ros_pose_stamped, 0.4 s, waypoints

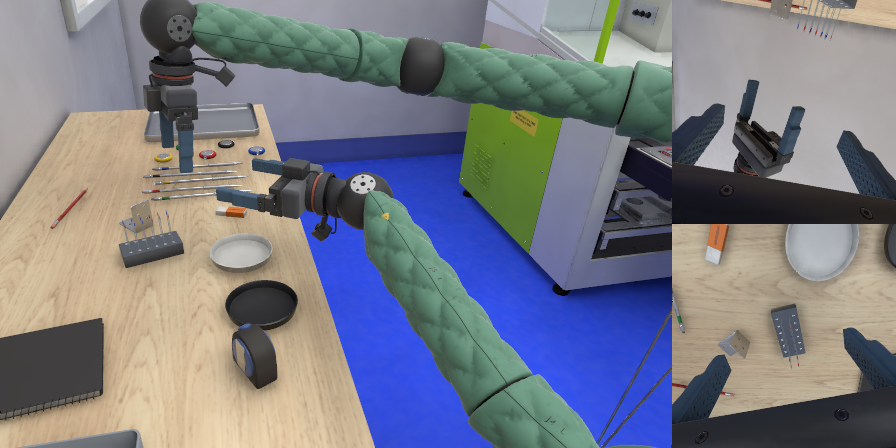R 1014 -406 190, 8 3 -100, -29 96 0, 110. L 908 -321 171, 85 -52 0, 52 85 0, 110. Camera 936 464 541, -20 -84 -51, -98 22 2
right_pose: {position: {x: 1.0138, y: -0.4061, z: 0.1897}, orientation: {x: -0.146, y: 0.988, z: 0.007, w: 0.044}}
right_gripper: {position: 0.1097}
left_pose: {position: {x: 0.9081, y: -0.3210, z: 0.1705}, orientation: {x: 0.193, y: 0.680, z: -0.192, w: 0.681}}
left_gripper: {position: 0.1096}

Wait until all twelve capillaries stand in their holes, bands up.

finished: true
